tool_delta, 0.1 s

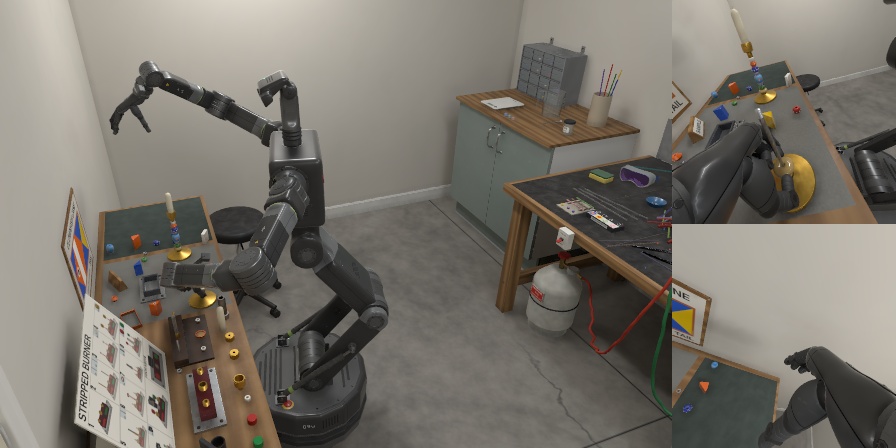R -752 670 1812, 0 100 0, -100 0 -9, 96, tips 15 -12 123, 21 106 124, 4 106 125, -13 107 122, -28 104 102. L -452 1052 1357, 33 91 24, 50 5 -87, 15, tips 17 -25 106, 17 -66 108, 6 -44 67, -10 -41 60, -21 -40 54. Base. Camera 1943, -1 51 86, 100 1 0

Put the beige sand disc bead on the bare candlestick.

R500500500500500500500 L494501514500500500498t500499499i500503499m500500500r500500499l500500500 B500500500
